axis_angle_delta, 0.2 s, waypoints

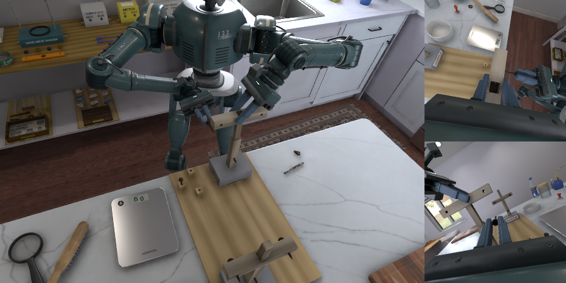R 449 46 203, 89 43 12, 45 -86 -25, 13. L 498 132 284, 30 -54 -79, -88 -47 -1, 28. Base. Camera 1084 87 817, -67 -2 -75, -10 99 6

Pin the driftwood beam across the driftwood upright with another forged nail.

right position: 0.1 0.0 0.0; gripper: 0.8
left position: 0.0 0.0 -2.8; rotation: -0.76 0.26 0.60 0.1; gripper: 1.8
base: 0.0 0.0 0.0
